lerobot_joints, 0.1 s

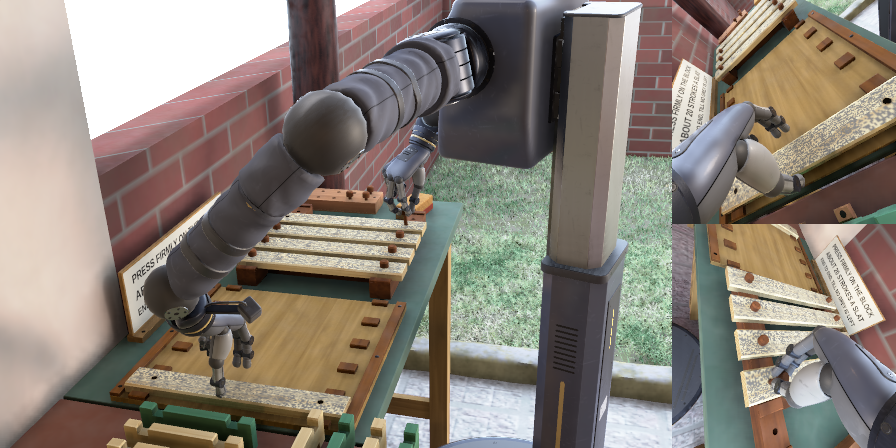R joints 47 61 -90 136 38 -44 16, 299 -106 79, 0 0 -100, 38 93 0, 4, tips 15 36 124, 23 50 124, 4 61 125, -10 43 56, -22 42 51. L joints 77 98 -123 87 143 -54 -120, 262 525 46, 0 0 -100, -28 96 0, 61, tips 15 -9 124, 24 -85 126, 7 -84 125, -10 -40 66, -22 -39 59. Torso joints 773. Base. Camera -424 1211 691, 52 -76 -39, -83 -55 -5
{"right_j1.pos": 47.0, "right_j2.pos": 60.5, "right_j3.pos": -89.9, "right_j4.pos": 135.8, "right_j5.pos": 38.2, "right_j6.pos": -44.1, "right_j7.pos": 16.1, "right_grip.pos": 5, "right_thumb_x.pos": 15.3, "right_thumb_y.pos": 36.0, "right_thumb_z.pos": 123.7, "right_index_x.pos": 23.2, "right_index_y.pos": 50.2, "right_index_z.pos": 124.4, "right_middle_x.pos": 4.4, "right_middle_y.pos": 60.5, "right_middle_z.pos": 125.3, "right_ring_x.pos": -10.0, "right_ring_y.pos": 43.3, "right_ring_z.pos": 55.8, "right_little_x.pos": -21.7, "right_little_y.pos": 41.9, "right_little_z.pos": 51.0, "left_j1.pos": 77.1, "left_j2.pos": 98.0, "left_j3.pos": -122.7, "left_j4.pos": 86.5, "left_j5.pos": 143.4, "left_j6.pos": -54.3, "left_j7.pos": -119.9, "left_grip.pos": 64, "left_thumb_x.pos": 15.1, "left_thumb_y.pos": -8.5, "left_thumb_z.pos": 124.5, "left_index_x.pos": 24.2, "left_index_y.pos": -84.7, "left_index_z.pos": 125.6, "left_middle_x.pos": 6.7, "left_middle_y.pos": -84.3, "left_middle_z.pos": 125.2, "left_ring_x.pos": -9.6, "left_ring_y.pos": -39.9, "left_ring_z.pos": 65.7, "left_little_x.pos": -21.6, "left_little_y.pos": -38.6, "left_little_z.pos": 59.2, "t1.pos": 773.5, "forward.pos": 0.0, "left.pos": 0.0, "turn_left.pos": 0.0}

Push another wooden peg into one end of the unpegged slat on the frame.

{"right_j1.pos": 45.9, "right_j2.pos": 60.2, "right_j3.pos": -90.2, "right_j4.pos": 134.5, "right_j5.pos": 37.1, "right_j6.pos": -43.1, "right_j7.pos": 15.9, "right_grip.pos": 0, "right_thumb_x.pos": 13.4, "right_thumb_y.pos": 48.1, "right_thumb_z.pos": 119.7, "right_index_x.pos": 23.2, "right_index_y.pos": 49.7, "right_index_z.pos": 123.8, "right_middle_x.pos": 5.4, "right_middle_y.pos": 47.6, "right_middle_z.pos": 118.3, "right_ring_x.pos": -10.1, "right_ring_y.pos": 43.6, "right_ring_z.pos": 55.6, "right_little_x.pos": -21.4, "right_little_y.pos": 41.8, "right_little_z.pos": 51.0, "left_j1.pos": 77.1, "left_j2.pos": 98.0, "left_j3.pos": -122.7, "left_j4.pos": 86.5, "left_j5.pos": 143.4, "left_j6.pos": -54.3, "left_j7.pos": -119.9, "left_grip.pos": 64, "left_thumb_x.pos": 15.2, "left_thumb_y.pos": -8.3, "left_thumb_z.pos": 124.5, "left_index_x.pos": 24.2, "left_index_y.pos": -84.0, "left_index_z.pos": 125.6, "left_middle_x.pos": 6.7, "left_middle_y.pos": -84.0, "left_middle_z.pos": 125.3, "left_ring_x.pos": -9.7, "left_ring_y.pos": -39.8, "left_ring_z.pos": 65.7, "left_little_x.pos": -21.3, "left_little_y.pos": -38.9, "left_little_z.pos": 58.5, "t1.pos": 773.5, "forward.pos": 0.0, "left.pos": 0.0, "turn_left.pos": 0.0}
